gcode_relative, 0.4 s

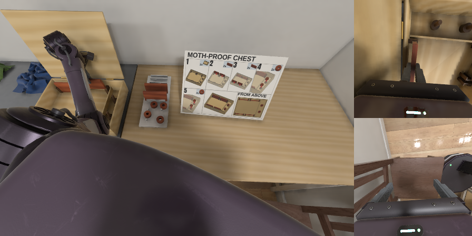R 29 -609 813, 0 0 -100, -42 91 0, 110. L 372 665 914, 6 2 -100, -90 -42 -7, 11. Base. Head 27 61. Camera 111 31 1468, 43 22 -87, 46 -89 0

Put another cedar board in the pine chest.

T2 G91 G1 X-0.7 Y-0.4 Z-2.7 A0.0 B0.0 C0.0 S0.3
